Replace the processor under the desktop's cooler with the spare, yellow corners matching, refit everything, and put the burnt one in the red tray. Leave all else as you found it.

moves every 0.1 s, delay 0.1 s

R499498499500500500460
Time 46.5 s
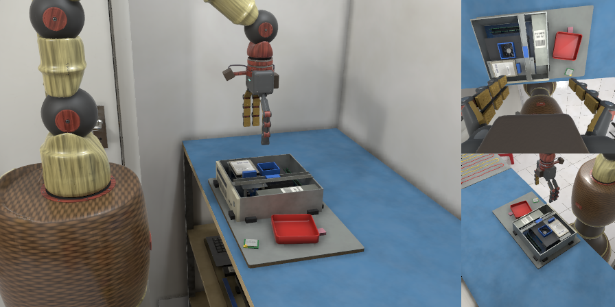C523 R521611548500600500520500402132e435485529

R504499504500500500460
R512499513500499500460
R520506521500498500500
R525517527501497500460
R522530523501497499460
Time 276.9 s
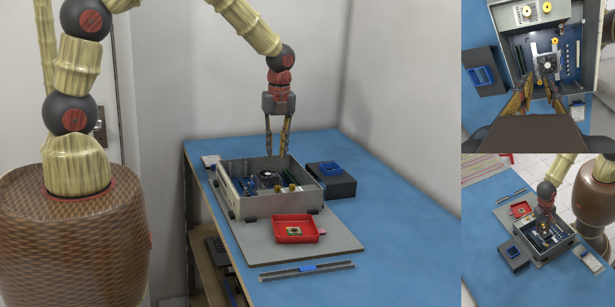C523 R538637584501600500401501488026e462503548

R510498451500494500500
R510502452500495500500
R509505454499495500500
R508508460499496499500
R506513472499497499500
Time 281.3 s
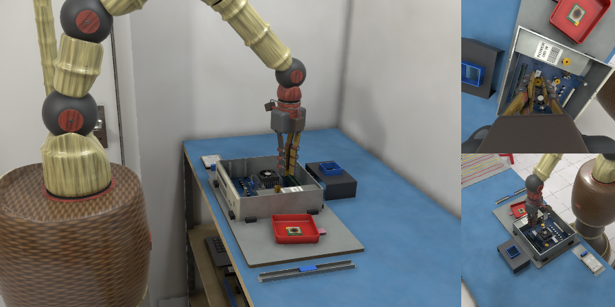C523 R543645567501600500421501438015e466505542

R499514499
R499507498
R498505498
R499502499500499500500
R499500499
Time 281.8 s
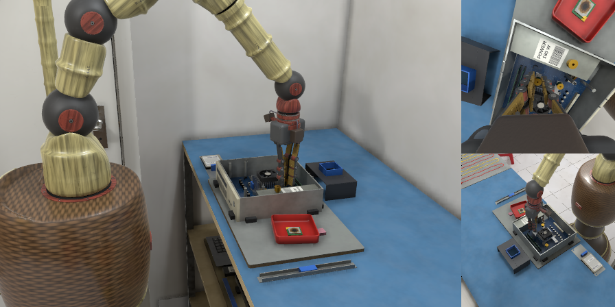C523 R542652567501600501421501438015e470509543

hold
hold
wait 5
R499503499
R499508499
R500509499
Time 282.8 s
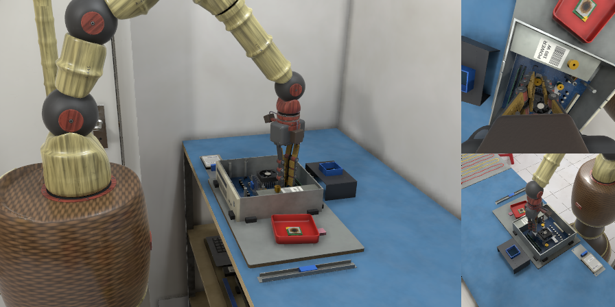C523 R542653567501600501422501438015e470510543

R500506499
R499504499500501499500
R499503499
hold
hold
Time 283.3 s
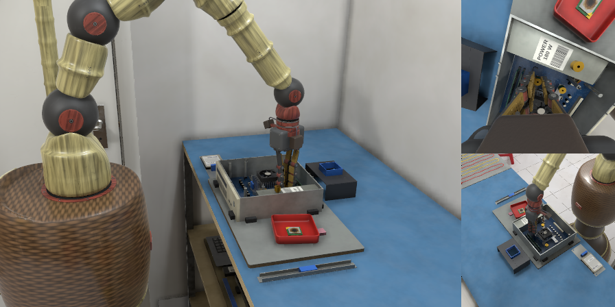C523 R543657567501600500421501438015e472512544

R499501499500522500500
R499501499501545500500
R499501498501555500500
R500501498500552500510
R500501498500533500504
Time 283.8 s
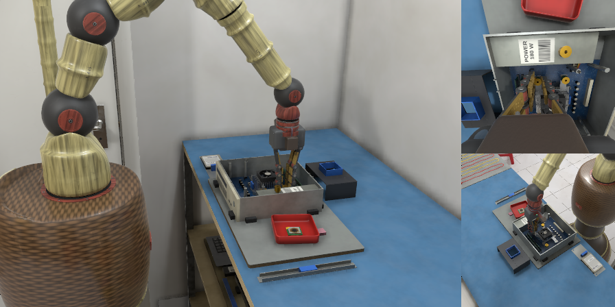C523 R542657567501600501401501486015e472512544

R500501498500513500500
hold
hold
hold
R498497499500496499500
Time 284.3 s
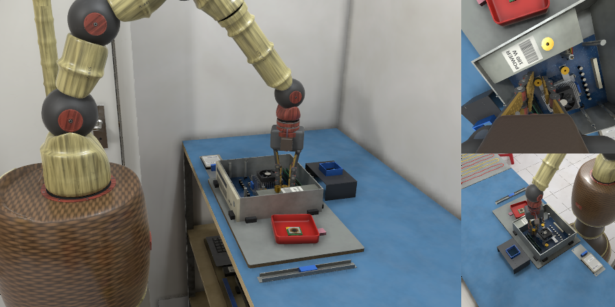C523 R543658567501600500401501515019e473512544

R498497499500478499500
R498497500500461500500
R495497502500470500500
R492497502
R495497492
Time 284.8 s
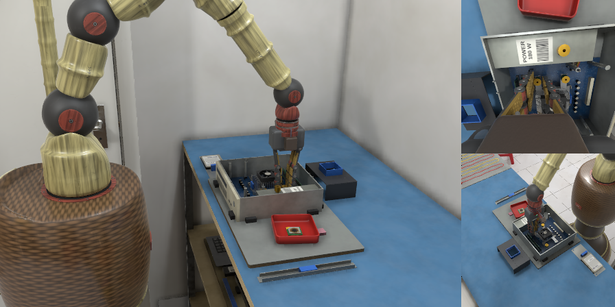C523 R542657567501600500403501477020e472512544

R499498482500500501500
R506497485
R509498495
R505498512
R497499522
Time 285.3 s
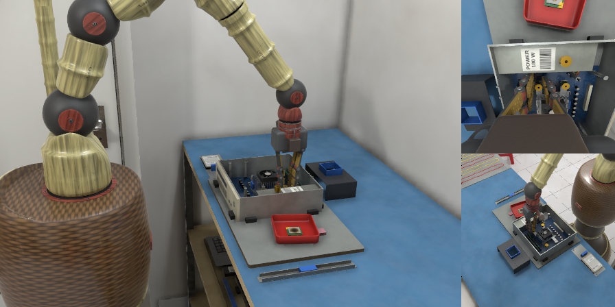C523 R544657564501600501403501475019e473512542

R492499520
R490499505
R493498486
R500498474
R506499480
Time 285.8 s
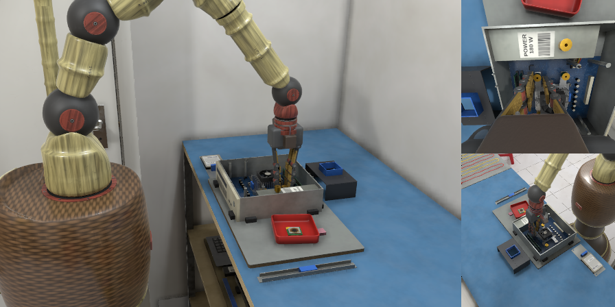C523 R542657568502600500403502475020e471511544

R509499494
R505498513
R497499523
R491499520
R490499505
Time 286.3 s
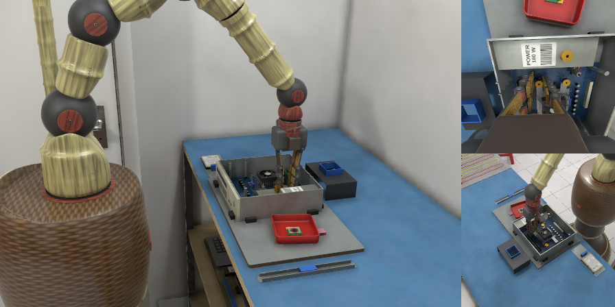C523 R543657567500600500403500475020e473513545

R493498486
R500498474
R506498480
R509499494
R505499513
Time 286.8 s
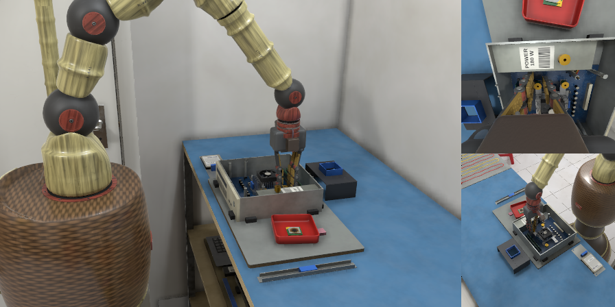C523 R543657563501600501403502475019e472511542

R497499523
R491499520
R490498505
R493498486
R500498474
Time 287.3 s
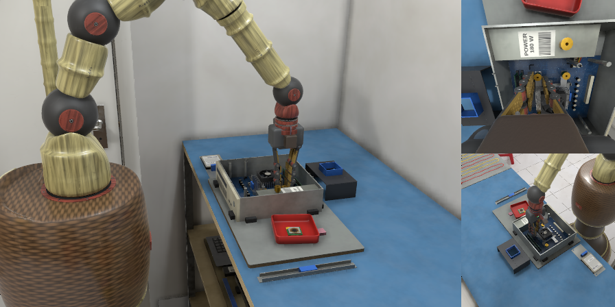C523 R542657570501600500403501475020e471512545

R506499479
R509499494
R505498513
R497499523
R491499520
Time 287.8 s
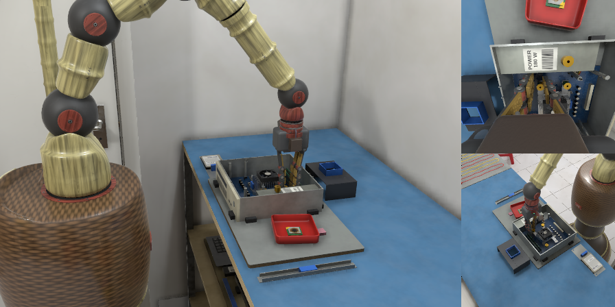C523 R544657564500600500403500475021e473512543

R489499505
R493498486
R500498474
R506498479
R509498494
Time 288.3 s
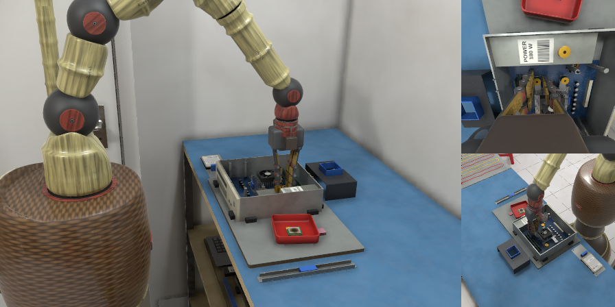C523 R543657565502600500403502475020e471511543

R505498513
R497500523
R491499520
R490498505
R493498486
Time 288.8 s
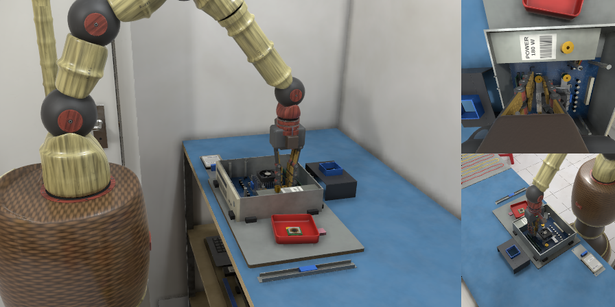C523 R542657569501600500403501475019e472512545

R500498474
R506499479
R509499494
R505499512
R497499523
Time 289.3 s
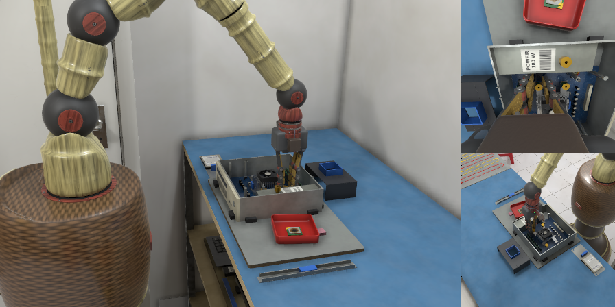C523 R544657563501600501403501475019e473512542

R491499520
R490498505
R493498486
R500498474
R506499479
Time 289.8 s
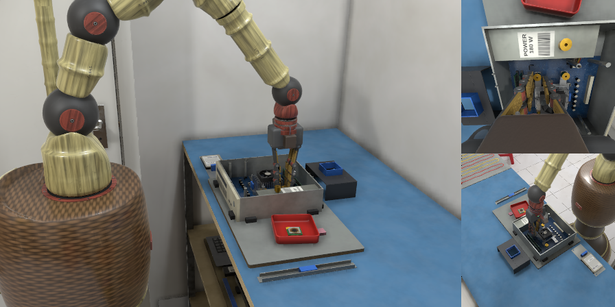C523 R542657568502600500403502475020e471511544

R509499494
R505498513
R497499523
R491499520
R489498507
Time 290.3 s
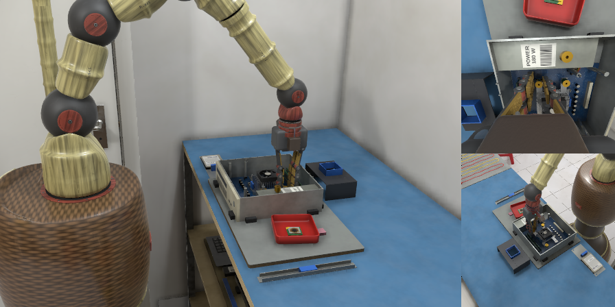C523 R543657567500600500403500475020e473513544

R493498487
R500498474
R506499479
R510499493
R505499512
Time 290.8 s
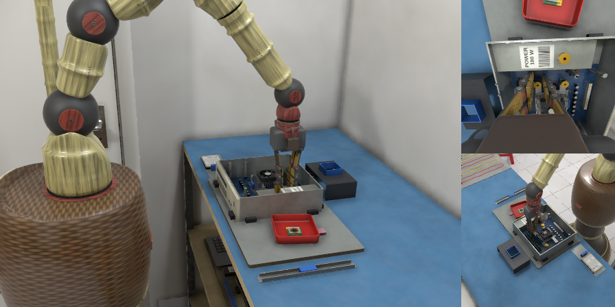C523 R543657564501600500403501475019e472511542

R496499523
R489499522
R487498513
R492498490
R499498475501499500500
